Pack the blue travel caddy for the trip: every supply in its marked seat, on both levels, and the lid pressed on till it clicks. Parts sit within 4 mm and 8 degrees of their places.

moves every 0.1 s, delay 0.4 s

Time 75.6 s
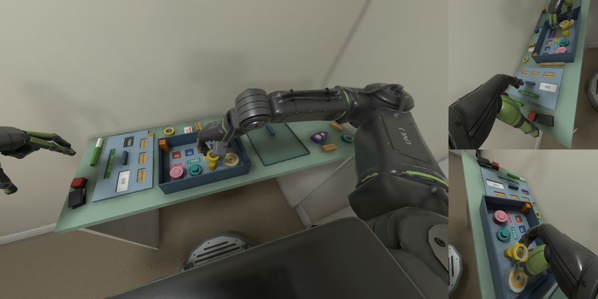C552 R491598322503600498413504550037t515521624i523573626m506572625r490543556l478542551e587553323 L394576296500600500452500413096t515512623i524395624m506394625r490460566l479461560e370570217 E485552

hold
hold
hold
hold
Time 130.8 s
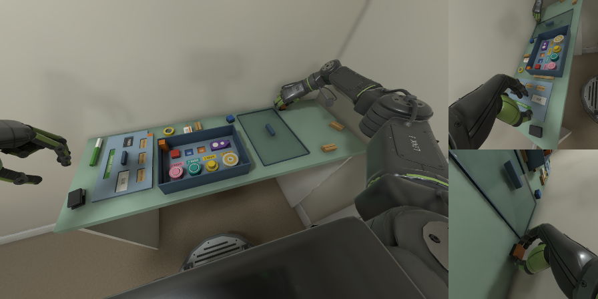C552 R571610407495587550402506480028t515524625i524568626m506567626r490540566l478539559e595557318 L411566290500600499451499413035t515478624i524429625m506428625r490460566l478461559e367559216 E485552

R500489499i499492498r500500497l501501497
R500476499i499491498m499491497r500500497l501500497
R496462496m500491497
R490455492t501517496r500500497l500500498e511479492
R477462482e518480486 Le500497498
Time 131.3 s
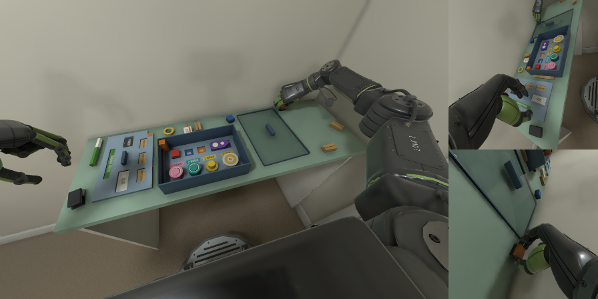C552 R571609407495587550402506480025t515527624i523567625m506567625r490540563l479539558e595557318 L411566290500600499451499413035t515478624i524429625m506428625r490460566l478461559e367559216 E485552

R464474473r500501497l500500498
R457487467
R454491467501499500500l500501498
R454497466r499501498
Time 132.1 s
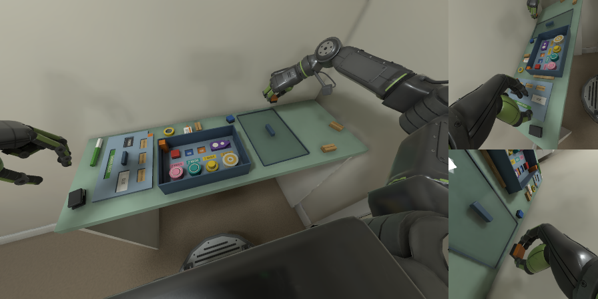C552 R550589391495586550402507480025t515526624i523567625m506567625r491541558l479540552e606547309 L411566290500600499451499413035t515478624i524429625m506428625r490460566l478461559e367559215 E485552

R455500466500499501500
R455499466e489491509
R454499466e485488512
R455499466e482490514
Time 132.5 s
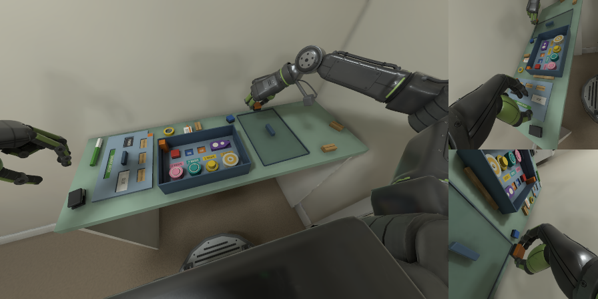C552 R530589377495586550402507479025t515526624i523567625m506567625r490542556l478541551e608545308 L411566290500600499451499413035t515478624i524429625m506428625r490460566l478461559e367559216 E485552

R455500466499499500500e478490516
R455502466e473490518
R455504467500499501500e470490518
R459510469
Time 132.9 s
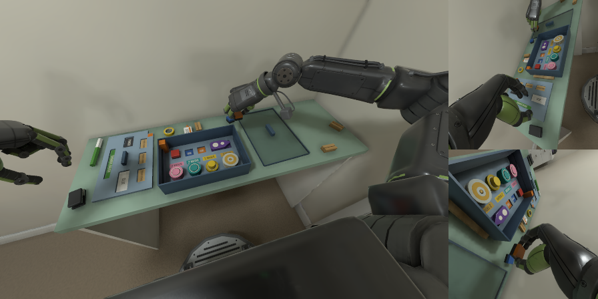C552 R510589363495586550403507479025t515526624i523567625m506567625r490543556l478541551e603541312 L411566290500600499451499413035t515478624i524429625m506428625r490460566l478461559e367559216 E485552

R463516472
R472522477
R480525483
R489525490
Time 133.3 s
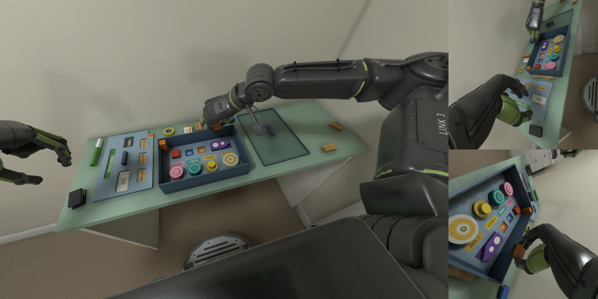C552 R491591349494586550403506477025t515526624i523567625m506567625r490543556l478541551e592537319 L411566290500600500451499413035t515478624i524429625m506428625r490460566l478461559e368559215 E485552

R496522496
R500514499
R500506499
R500501499
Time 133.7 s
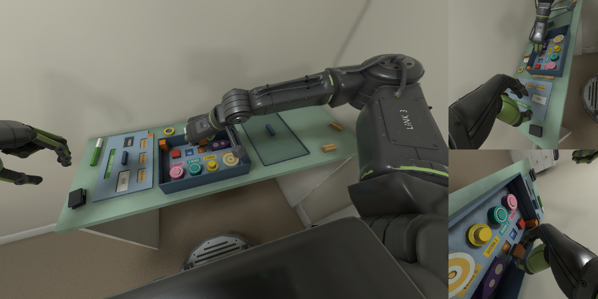C552 R480601340494587550403507477025t515526624i523567625m506567625r490543556l478541551e580540325 L411566290500600500451499413035t515478624i524429625m506428625r490460566l478461559e368559216 E485552

hold
hold
hold
hold
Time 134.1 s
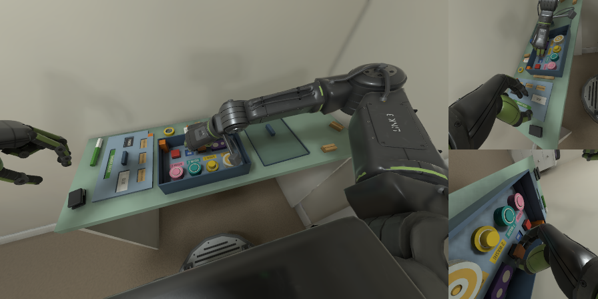C552 R479606339494586550403506477025t515526624i523567625m506567625r490543556l478541551e578544327 L411566290500600500451499413035t515478624i524429625m506428625r490460566l478461559e368559216 E485552

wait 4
R502500500
hold
hold
hold
R501500500500499500500
R500501501500498500500
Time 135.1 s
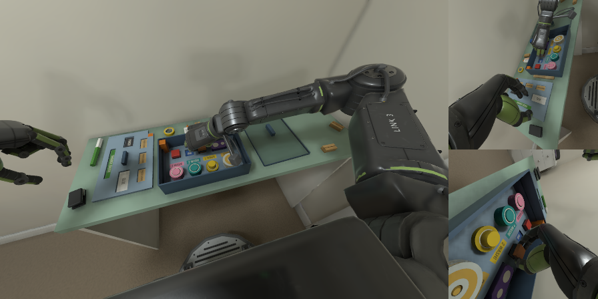C552 R479607339494587550403506477025t515526624i523567625m506567625r490543556l478541551e578545327 L411566290500600500451499413035t515478624i524429625m506428625r490460566l478461559e368559216 E485552

R500501502
R500502501500499500500
R501503500500499500500
R501503500
R500502501
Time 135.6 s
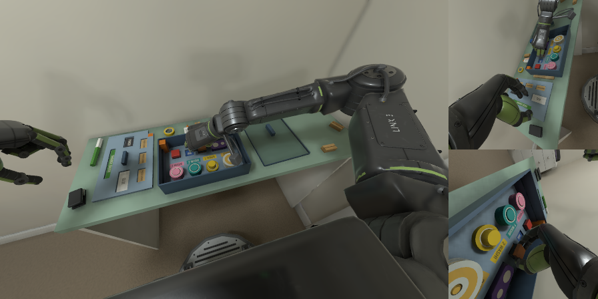C552 R479607340493587550403506476025t515526624i523567625m506567625r490543556l478541551e578545327 L411566290500600500451499413035t515478624i524429625m506428625r490460566l478461559e368559216 E485552

R499502501
hold
R501502500
R502501500
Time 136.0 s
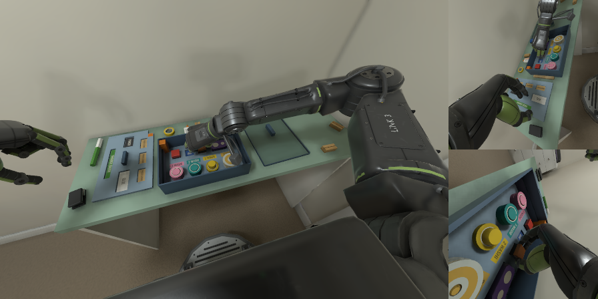C552 R478608340493587550403506475025t514527624i523566625m506567625r490543556l478541551e577545327 L411566290500600500451499413035t515478624i524429625m506428625r490460566l478461559e368559216 E485552

hold
R502501500
hold
hold
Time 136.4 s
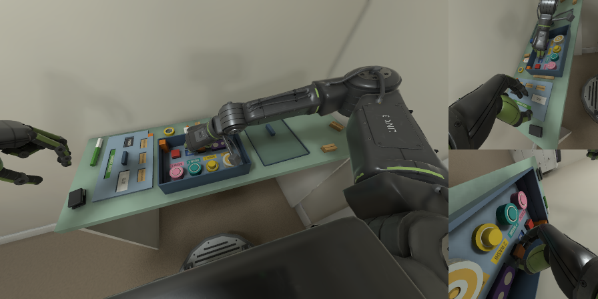C552 R478609340493587550403506475025t515526624i523566625m506566625r490543556l478541551e577546327 L411566290500600500451499413035t515478624i524429625m506428625r490460566l478461559e368559216 E485552

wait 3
R502500500t500513497i500493498m500494498
Rt500504499i500498499m500498499
Rt500499500i500501500m500501500
Rt500497500i500503500m500503500
Rt500496500i500505500m500505500
Rm500504500
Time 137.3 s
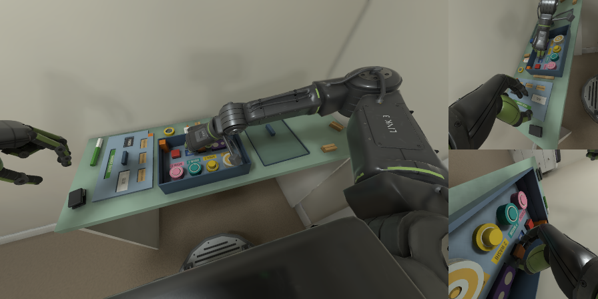C552 R478609340493587550403506475025t515526625i524566625m506567625r490543556l478541551e577546327 L411566290500600500451499413035t515478624i524429625m506428625r490460566l478461559e368559216 E485552

hold
Ri500504501
R500497499i500504501
R500489499i500504501
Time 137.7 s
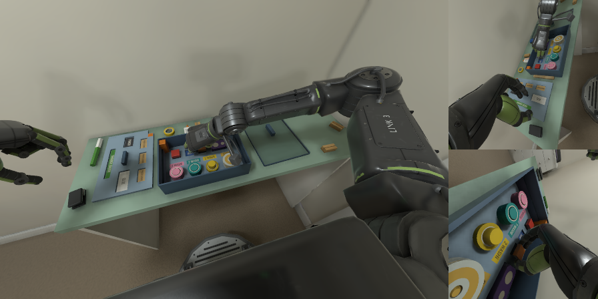C552 R478609341493587550403506475031t515523625i523568625m507570625r490543556l478541551e577546327 L411566290500600500451499413035t515478624i524429625m506428625r490460566l478461559e368559216 E485552

R501477500r500499501l500500501e501484498
R503463502i500499500r500498504l500500503e504474495 Le500500499
R506457506499499500500m500501500l500499503
R514462520497497499500r500499507l501498505
R523473535496496498500r500499505l500499503
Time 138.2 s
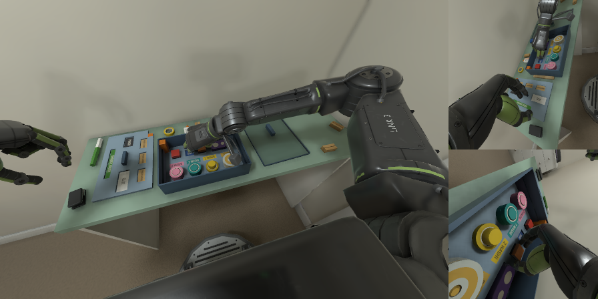C552 R478607340493587550403507475036t515521625i523573626m506572625r490543556l478541551e577545327 L411566290500600499451499413035t515478624i524429625m506428625r490460566l478461559e368559215 E485552

R529484543495495498500r500499504l500500503
R531493544494494498500i501500500r500500502l500500502
R532498545494493498500r500500502
R531501545494493498500
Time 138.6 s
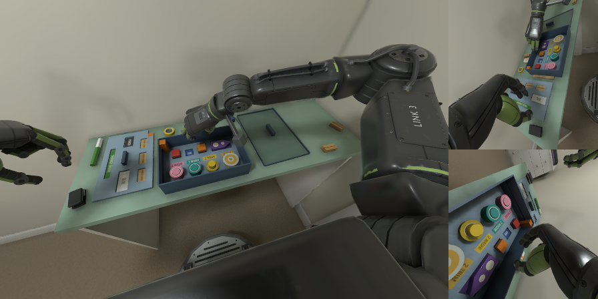C552 R481592344492587548404507473036t515521625i523572626m507573626r490541560l478540555e581535324 L411566290500600500451499413035t515478624i524429625m506428625r490460566l478461559e368559216 E485552

R530507544495494497500l501500501
R528514542495494497500
R523524535496495497500
R518530525497497498500l500499501e485512507
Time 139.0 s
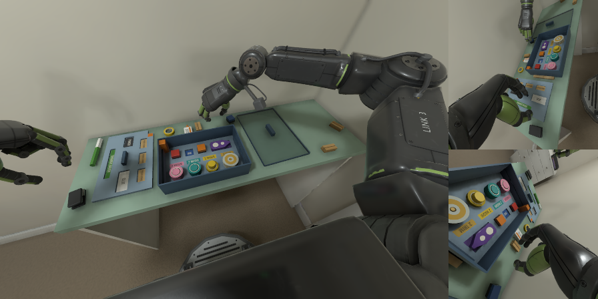C552 R493588363491591540407506464036t515521625i524572626m507573626r490540565l478540558e586540323 L411566290500600500451499413035t515478624i524429625m506428625r490460566l478461559e367559215 E485552

R511528514499498499500e491511504
R506522506
R502514501
R501507500
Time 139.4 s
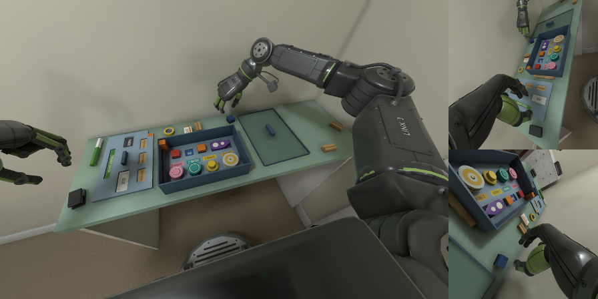C552 R505594380491594531411506455036t515521625i524572626m507573626r490540566l479540559e580547326 L411566290500600500451499413035t515478624i524429625m506428625r490460566l478461559e367558215 E485552

hold
R501500500
hold
hold
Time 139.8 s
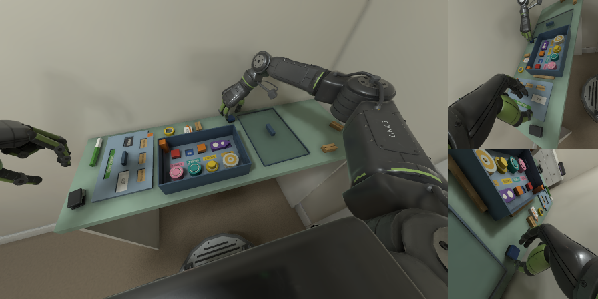C552 R508604384491595530412506454036t515521625i524572626m507573626r490540566l479539560e578551327 L411566290500600500451499413035t515478624i524429625m506428625r490460566l478461559e367558215 E485552

hold
R499508499500498500500
R498516500500496500500t500506500i500494500m500494500
R499514500
R500506500i500494500m500494500
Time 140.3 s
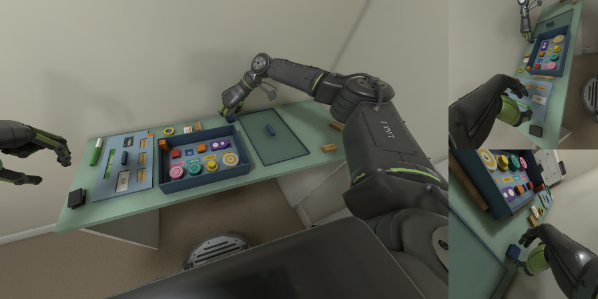C552 R508605384491595530412507454036t515521625i524572626m507573626r490540566l479539560e578551327 L411566290500600499451499413035t515478624i524429625m506428625r490460566l478461559e367558215 E485552

Rt500500499i500499500m500494500
Rt501506499i499496499m500497499l500500499
Rt501514497i499494498m500495498r500500497l501501498
Rt502520495i499492498m499494497l501500497
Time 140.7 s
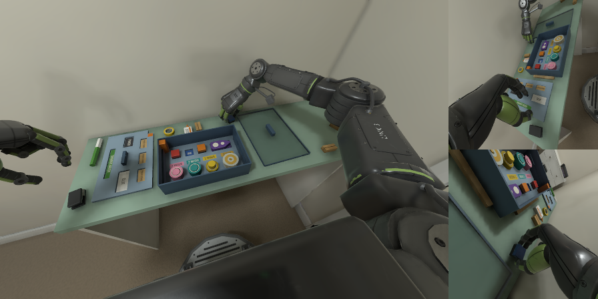C552 R507610384490595530413507451028t515525625i524568626m507568626r490540566l479539560e576554327 L411566290500600499451499413035t515478624i524429625m506428625r490460566l478461559e368558215 E485552

R501498499i499492498r500500497l501501497
R501490499i499491498m499492497r500500497
R501479499m500492497r500500497l501500498
R500465497500499500500r500500497l500500498e501483500
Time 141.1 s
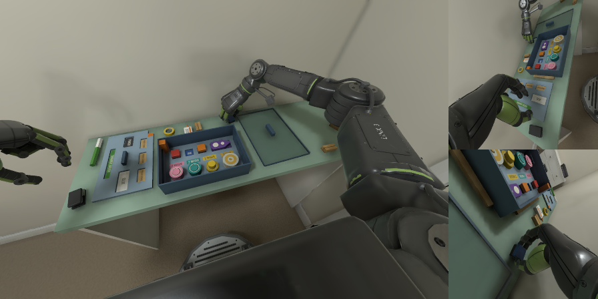C552 R507610385490595530413507451026t515525624i524566625m507566625r490540564l479539558e576555327 L411566290500600500451499413035t515478624i524429625m506428625r490460566l478461559e368558215 E485552

R498457492500497500500e501478499 Le500501499
R493461480500491499500r500501497l500500498e502480498
R490474467500485499500e504489498
R487483461500482499500l500501498e505494497
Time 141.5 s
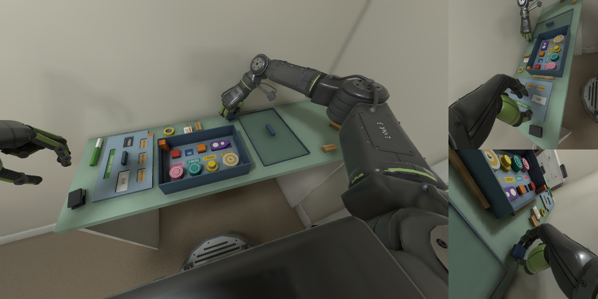C552 R507605384490595530413507451025t515526624i524567626m506567625r490540561l479540555e577553327 L411566290500600499451499413035t515478624i524429625m506428625r490460566l478461559e368559215 E485552

R487491460501482500500r499501498e504495498
R487497460500482500500
R487499461500482499500
R485498464500482499500t501517495r500502499l500501499
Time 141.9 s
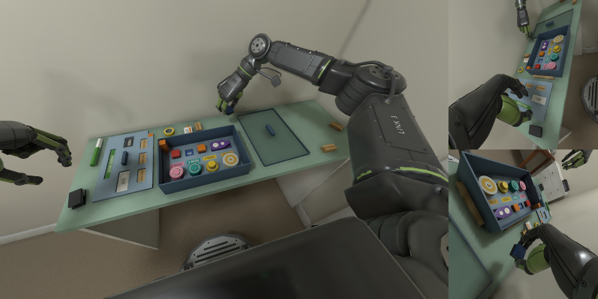C552 R504592376487595529420508440025t515526624i524566626m506567625r491541558l479540553e578545326 L411566290500600499451499413035t515478624i524429625m506428625r490460566l478461559e368559216 E485552

R484499467500481500500
R484499471500481500500
R483499474500482500500e483498505
R482499478501482500500e478496506
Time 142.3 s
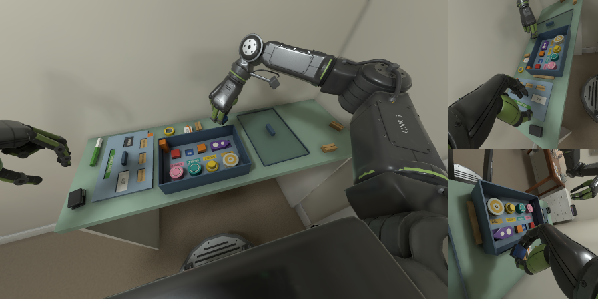C552 R497589358480595525442509419025t515526624i524566626m506567625r490541556l478541552e579544326 L411566290500600499451499413035t515478624i524429625m506428625r490460566l478461559e367559216 E485552

R480499482501482500500
R479499486500482500500
R478500490500482500500
R478501492501482500500
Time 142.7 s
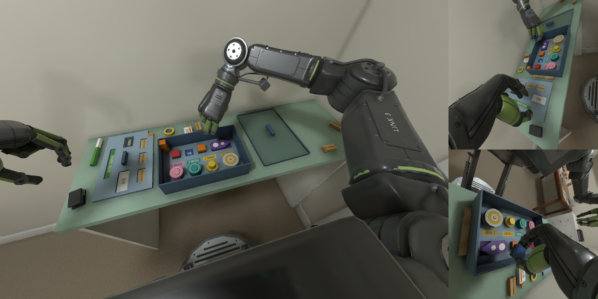C552 R489589345474595520466510407025t515527624i524566626m506567625r490543556l478542551e573544328 L411566290500600499451499413035t515478624i524429625m506428625r490460566l478461559e368559216 E485552

R478503493501482500500
R478509494501482500500
R479517495501484500500e466506500
R484524496501487500500e473508499
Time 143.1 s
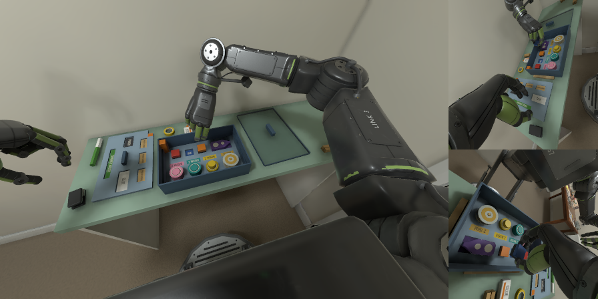C552 R480589340470595513492511401025t515527624i524566626m506567625r490543556l478542551e561544330 L411566290500600499451499413035t515478624i524429625m506428625r490460566l478461559e368559216 E485552

R489528497501491500500
R495526498501495500500
R498521499
R500512500500499501500
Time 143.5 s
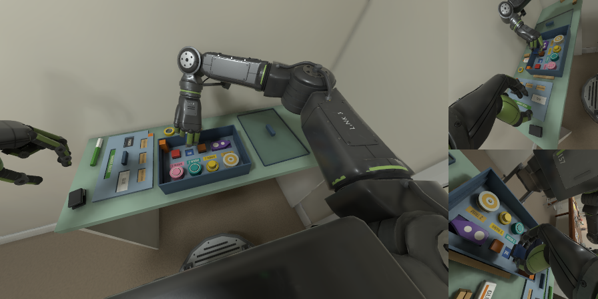C552 R471594338468594507515512402025t515527624i524566626m506567625r490543556l478542551e547547331 L411566290500600499451499413035t515478624i524429625m506428625r490460566l478461559e368559216 E485552

R501506500
hold
R501500499
hold
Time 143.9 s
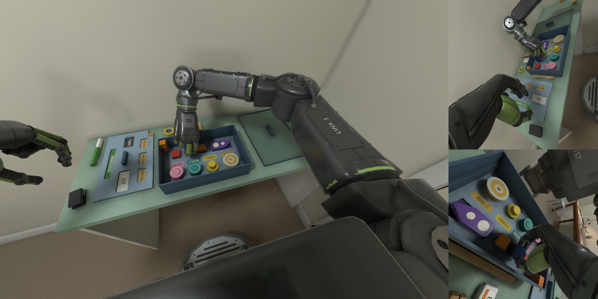C552 R467606337467594504524513404025t515527624i524566626m506567625r490543556l478542551e541552330 L411566290500600500451499413035t515478624i524429625m506428625r490460566l478461559e368559216 E485552

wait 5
R501499499501501500500
R501500498501502500500
R501500498500502500500
R502501499
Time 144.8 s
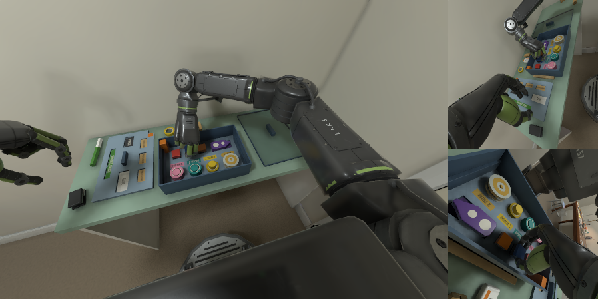C552 R467607337467594504524513404025t515527624i524566626m506567625r490543556l478542551e541553330 L411566290500600499451499413035t515478624i524429625m506428625r490460566l478461559e368559216 E485552

R501503500
R500503498
R499501496
R501501497
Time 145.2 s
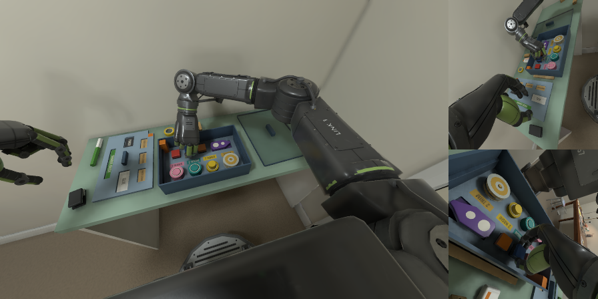C552 R467607337467594505522513403025t515527624i524566626m506567625r490543556l478542551e542553331 L411566290500600500451499413035t515478624i524429625m506428625r490460566l478461559e368559216 E485552

R502502499
hold
R501500500
Rt503518496
